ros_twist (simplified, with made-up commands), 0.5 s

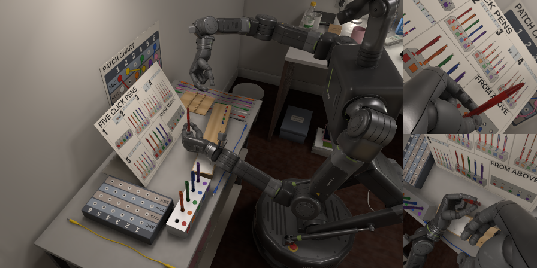R 544 -9 1039, -58 65 -49, 73 14 -67, 17, tips 15 31 124, 23 62 125, 6 63 125, -10 40 66, -21 39 59. L 609 58 886, 35 -94 0, -94 -35 0, 0, tips 16 -36 125, 16 -57 126, 7 -44 64, -10 -42 57, -22 -41 52. Base. Camera 441 916 1695, 10 -71 -70, -99 -14 0

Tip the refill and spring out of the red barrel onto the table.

right_twist: {linear: {x: 0.040, y: 0.040, z: -0.007}, angular: {x: -0.39, y: -0.53, z: 0.25}}
right_gripper: {position: 0.018}
right_thumb: {thumb_x: 0.000, thumb_y: 0.000, thumb_z: 0.000}
right_index: {index_x: 0.000, index_y: 0.000, index_z: 0.000}
right_middle: {middle_x: 0.000, middle_y: 0.000, middle_z: 0.000}
right_ring: {ring_x: 0.000, ring_y: 0.000, ring_z: 0.000}
right_little: {little_x: 0.000, little_y: -0.002, little_z: 0.001}
left_twist: {linear: {x: 0.000, y: 0.000, z: 0.000}, angular: {x: 0.00, y: 0.00, z: 0.00}}
left_gripper: {position: 0.000}
left_thumb: {thumb_x: 0.000, thumb_y: 0.000, thumb_z: 0.000}
left_index: {index_x: 0.000, index_y: 0.000, index_z: 0.000}
left_middle: {middle_x: 0.000, middle_y: 0.000, middle_z: 0.000}
left_ring: {ring_x: 0.000, ring_y: 0.000, ring_z: 0.000}
left_little: {little_x: 0.000, little_y: 0.000, little_z: 0.000}
cmd_vel: {linear: {x: 0.000, y: 0.000}, angular: {z: 0.000}}
